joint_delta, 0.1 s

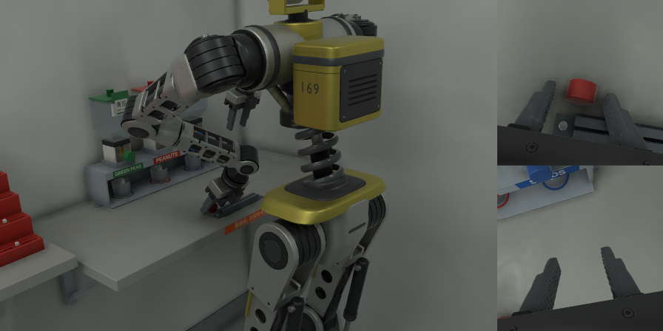R joints 91 51 -108 104 68 -61 58, 507 -231 184, 36 1 -93, 5 -100 0, 48. L joints 65 4 -126 101 20 -86 129, 355 5 22, 64 5 -77, 8 -100 0, 56. Torso joints 461. Base. Camera -732 870 610, 70 -64 -32, -69 -73 -4

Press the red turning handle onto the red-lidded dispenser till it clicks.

L500500500501500500500460
